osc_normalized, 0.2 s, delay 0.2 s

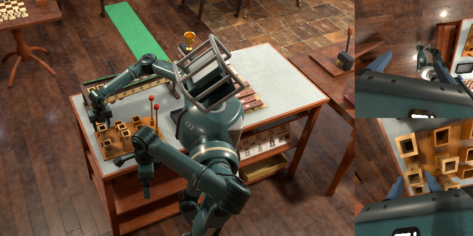R 507 -311 138, 0 -1 -100, -95 -32 1, 56. L 292 297 511, 0 0 -100, 0 -100 0, 110. Base. Camera 283 1056 1577, -8 -70 -71, -100 9 2

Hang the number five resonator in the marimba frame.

[-0.001, 0.000, 0.000, 0.004, -0.013, 0.001, 0.40, 0.000, 0.000, 0.000, 0.000, 0.000, 0.000, -1.00, 0.000, 0.000, 0.000]
